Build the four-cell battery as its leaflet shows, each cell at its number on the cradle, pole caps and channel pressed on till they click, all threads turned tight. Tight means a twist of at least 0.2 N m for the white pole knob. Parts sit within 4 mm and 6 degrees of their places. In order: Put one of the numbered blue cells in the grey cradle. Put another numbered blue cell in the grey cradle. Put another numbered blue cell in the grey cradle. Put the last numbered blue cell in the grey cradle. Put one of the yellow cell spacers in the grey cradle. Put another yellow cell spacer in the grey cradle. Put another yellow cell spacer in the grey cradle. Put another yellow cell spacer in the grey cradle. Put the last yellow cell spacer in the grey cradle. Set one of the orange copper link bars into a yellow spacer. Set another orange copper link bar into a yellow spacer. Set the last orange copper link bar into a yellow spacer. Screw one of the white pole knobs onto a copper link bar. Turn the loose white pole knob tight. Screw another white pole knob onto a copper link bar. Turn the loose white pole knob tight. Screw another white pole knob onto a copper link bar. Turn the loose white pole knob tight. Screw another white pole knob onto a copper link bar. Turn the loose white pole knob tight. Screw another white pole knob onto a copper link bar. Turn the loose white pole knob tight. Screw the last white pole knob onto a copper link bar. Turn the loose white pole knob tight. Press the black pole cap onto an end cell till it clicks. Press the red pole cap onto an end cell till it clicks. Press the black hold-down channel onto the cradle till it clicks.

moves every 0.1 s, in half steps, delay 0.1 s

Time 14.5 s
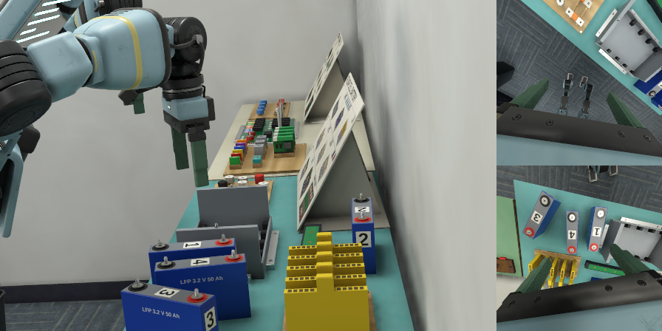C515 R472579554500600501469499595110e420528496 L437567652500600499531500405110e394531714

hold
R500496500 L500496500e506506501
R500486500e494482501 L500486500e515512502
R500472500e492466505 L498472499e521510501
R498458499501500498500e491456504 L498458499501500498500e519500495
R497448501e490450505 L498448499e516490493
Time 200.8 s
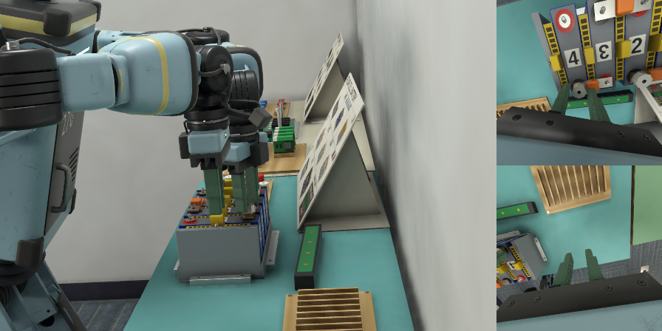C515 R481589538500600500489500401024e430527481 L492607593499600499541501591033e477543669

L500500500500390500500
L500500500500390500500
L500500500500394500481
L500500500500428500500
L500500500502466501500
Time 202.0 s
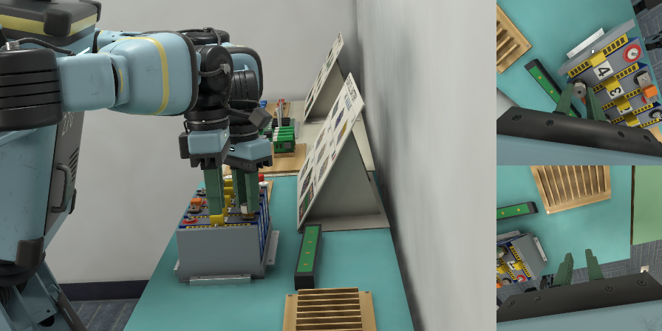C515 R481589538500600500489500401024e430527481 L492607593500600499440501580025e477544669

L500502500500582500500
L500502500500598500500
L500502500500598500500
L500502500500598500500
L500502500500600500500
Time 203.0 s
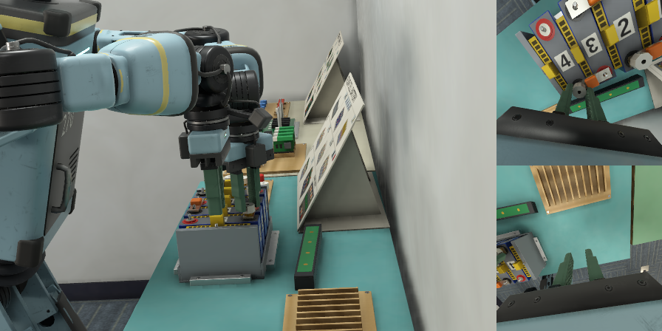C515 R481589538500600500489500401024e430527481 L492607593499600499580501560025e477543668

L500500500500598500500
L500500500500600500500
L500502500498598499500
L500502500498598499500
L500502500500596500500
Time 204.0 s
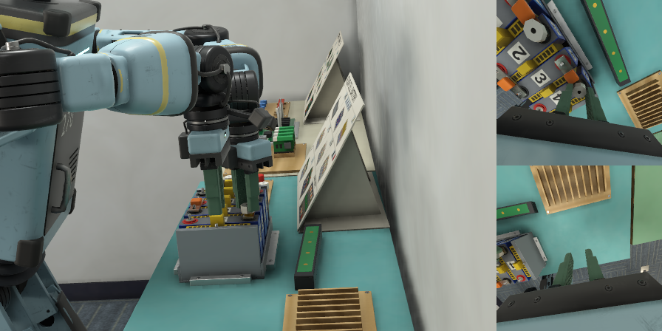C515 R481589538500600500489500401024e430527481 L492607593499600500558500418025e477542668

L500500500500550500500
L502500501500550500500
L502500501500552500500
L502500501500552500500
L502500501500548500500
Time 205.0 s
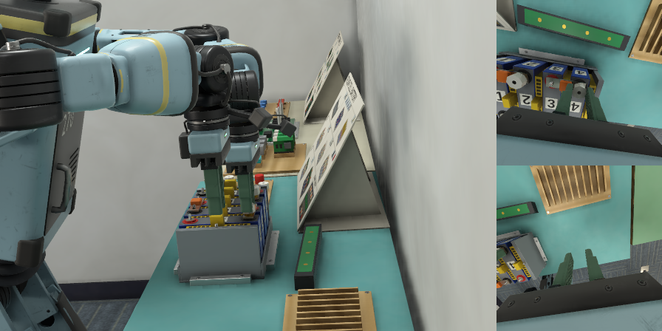C515 R481589538500600500489500401024e430527481 L492607593500600500483499401025e477542668

L499500502500520500500
L499500502500532500500
L500500500500544500500
L500500500500548500500
L500500500500550500500
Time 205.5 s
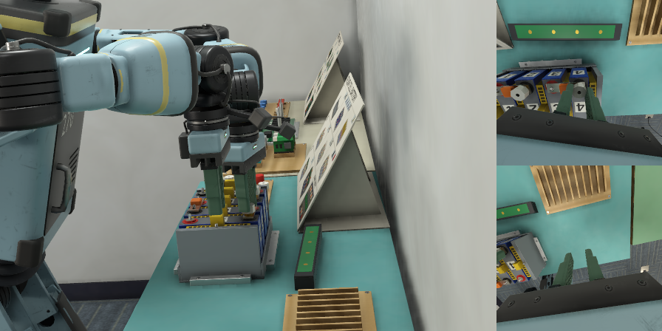C515 R481589537500600500489500401024e430527481 L492607593500600499459499409023e477542668

L500500500500500500500
hold
hold
hold
hold
L500500500500496500513
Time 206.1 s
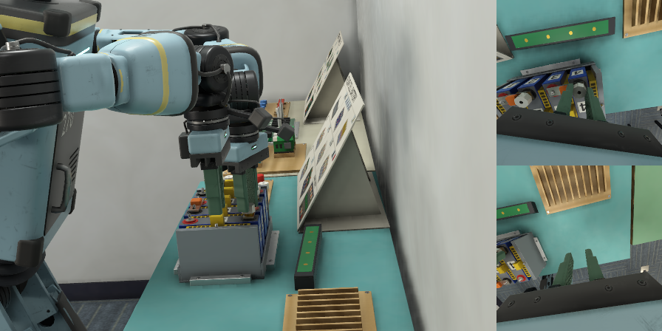C515 R481589538500600500489500401024e430527481 L492607593500600499450499414023e477542668

L500498500
hold
L500498500
L499494502
L499476509500494500500
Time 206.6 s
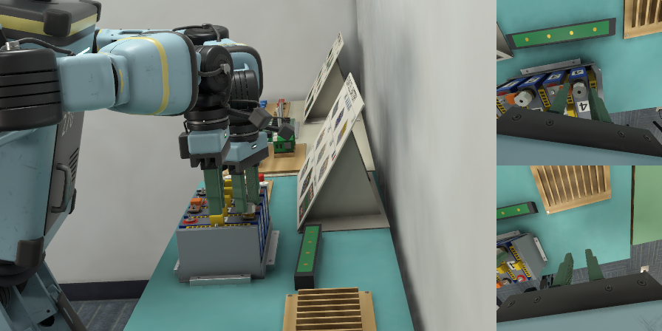C515 R481589538500600500489500401024e430527481 L492607593500600499451499413036e477542668

L501458522500486500500
L499464551500466500500
L497480581500444500500
L497494597500434500500
L497498599500434500503
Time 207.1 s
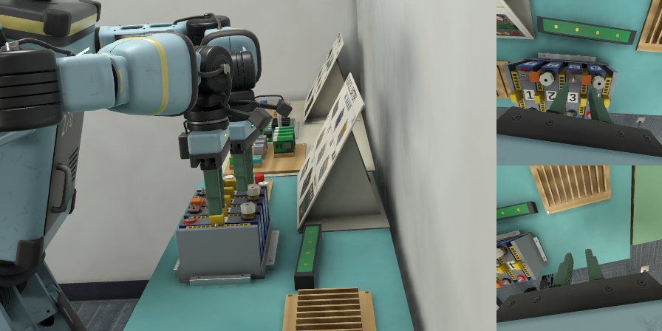C515 R481589537500600500489500401024e430527481 L491600606500600499480499402036e478537680

L497502599500434500500
L497502599500432500500
L497504597499432502500
L497508597501434503500
L496514598502434501500
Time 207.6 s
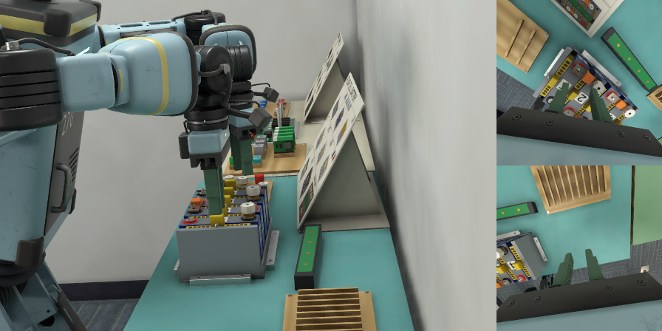C515 R481589538500600500489500401024e430527481 L491600632500600499541499409039e475537706

L497516597500434500500e464500586
L497520597500432500500
L496522598502432501500
L497524597502434501500
L497526597500434500500
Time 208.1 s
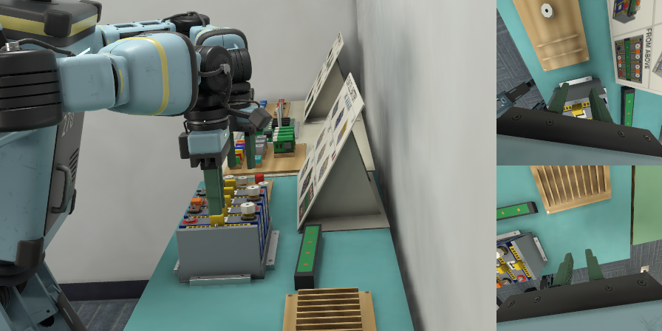C515 R481589538500600500489500401024e430527481 L490605659500600500587499451039e464538729

L497526597500434500500
L499524598500434500500
L496524598500434500500e437502557
L496524598500434500500e435500552
L497524597500434500500e437502546
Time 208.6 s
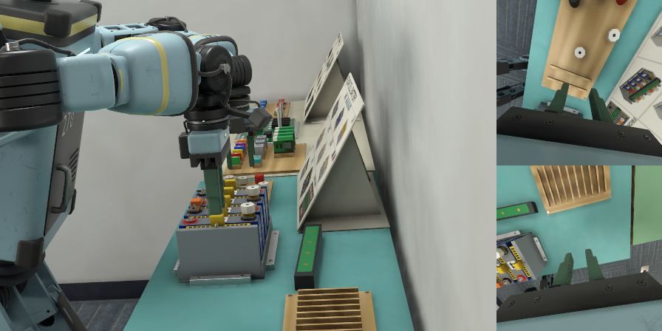C515 R481589538500600500489500401024e430527481 L489612685500600499599500511039e448541747

L497526597500434500500
L499526598502434501500
L499524598500434500500
L497524597500434500500
L497524592500438500500
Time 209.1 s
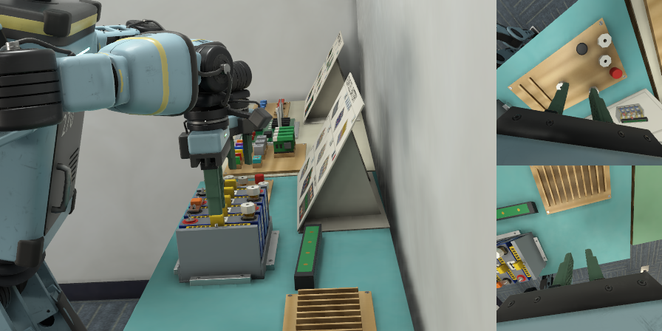C515 R481589538500600500489500401024e430527481 L488619712500600499574500567039e431542758

L497524573500450500500
L498522553500464500500
L499520528502480501500
L500516512503492499500
L501512503
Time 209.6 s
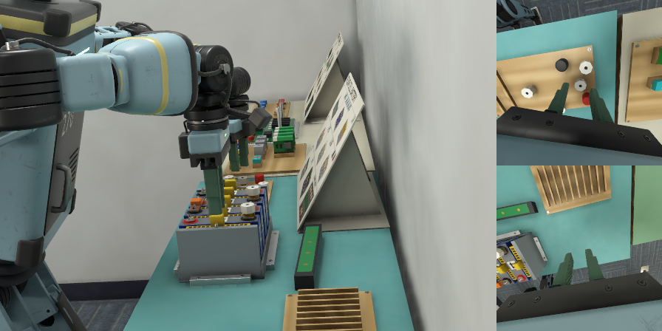C515 R481589538500600500489500401024e430527481 L487625727500600500546500589039e423543761

L500508500
hold
L500502500
hold
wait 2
L504516500497502501500
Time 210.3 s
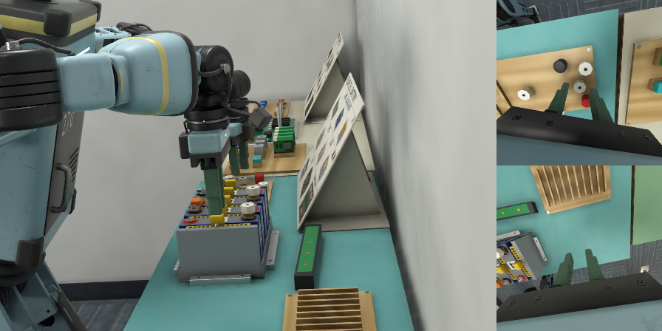C515 R481589538500600500489500401024e430527481 L487626727500600500546500589039e423544761

L507530500497504501500
L507528500
L503518499
L500510500
hold
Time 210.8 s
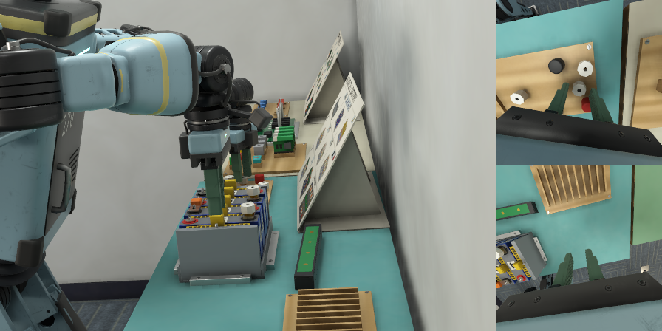C515 R481589538500600500489500401024e430527481 L489632727500600499547501588039e425546760

L500502500
L500502500500500500479
hold
hold
hold
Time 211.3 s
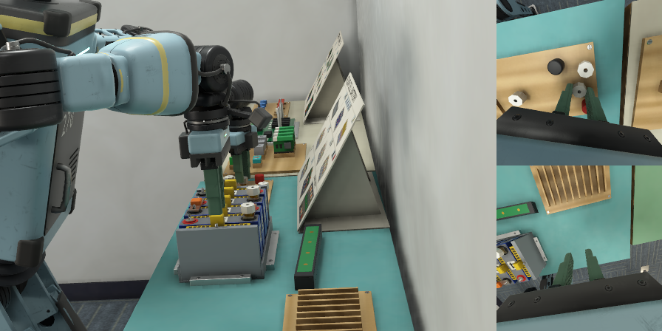C515 R481589538500600500489500401024e430527481 L489632727500600499547501588024e426546760

L500496500
L500478493500496500494e499486502
L502456482500488500500
L504450451500470500500
L505456419500452500500
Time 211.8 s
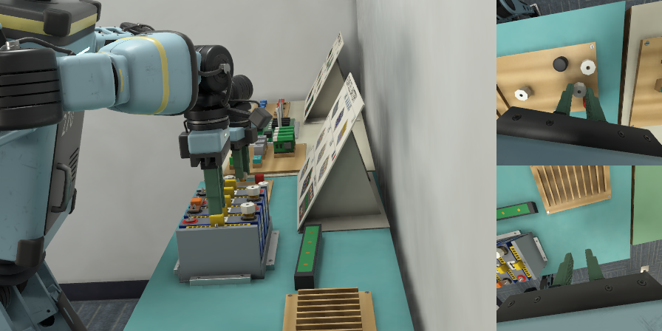C515 R481589538500600500489500401024e430527481 L489628725501600499544501590023e425544760

L509460402502444501500
L508464399502440501500
L508468399500438500500e559496468
L506466398500438500500
L507466401500440500500
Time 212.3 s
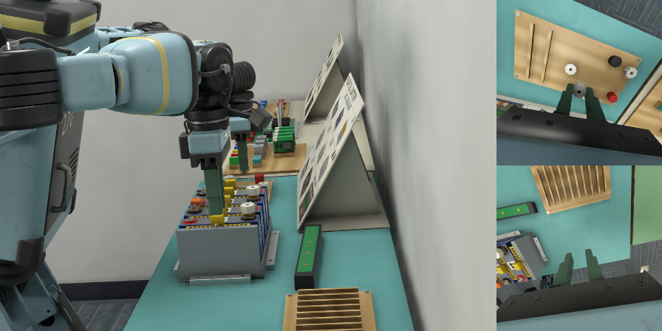C515 R481589538500600500489500401024e430527481 L491617701500600500495500600023e438543754

L508466399500438500500
L508468399499438502500
L508468399499438502500e563492440
L508466399498438499500
L506466398498438499500
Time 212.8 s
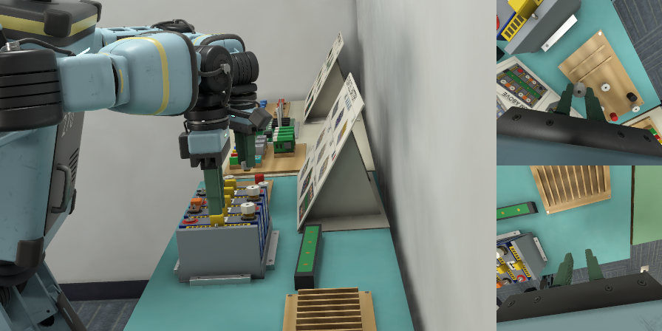C515 R481589538500600500489500401024e430527481 L493608673500600500442500581023e455543740

L506468398500440500500
L508468399500440500500
L508472399500438500500
L508480404498440499500e541490417
L506496426498454499500
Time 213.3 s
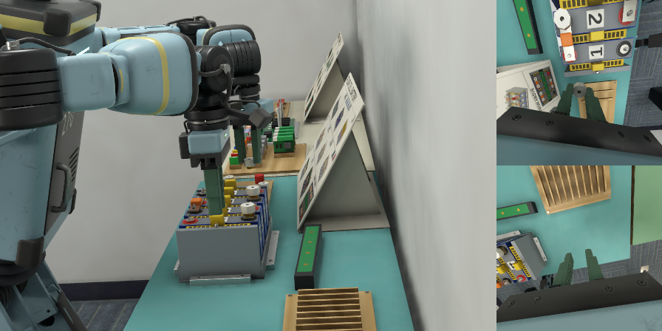C515 R481589538500600500489500401024e430527481 L495600646500600500407500537023e470541719

L503512453500470500500
L500518477500484500500
L501516491
L501512498
L500508500
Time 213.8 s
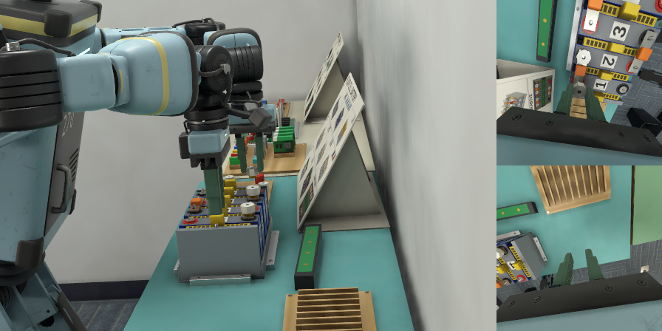C515 R481589538500600500489500401024e430527481 L495601634500600499401500512023e474542709

hold
L500502500
hold
hold
hold
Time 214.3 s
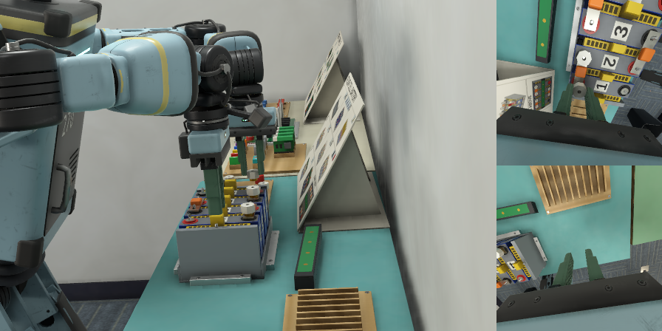C515 R481589538500600500489500401024e430527481 L495603634500600499401500513023e474543708

L503508502
L505518503
L503520502
L502516501
L500510500
hold
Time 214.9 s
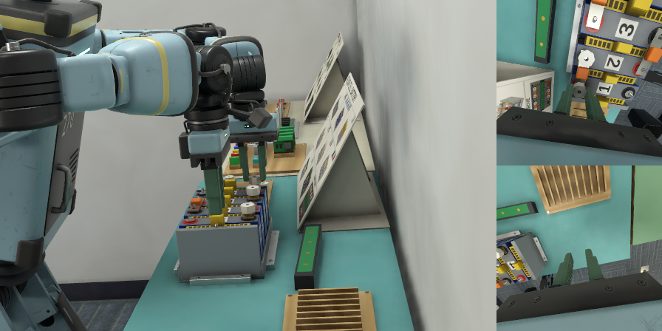C515 R481589538500600500489500401024e430527481 L496606634500600499401500513024e474545708

hold
L500504500499546502500
L500504500499594502500
L500504500500612500500
L500504500500614500500
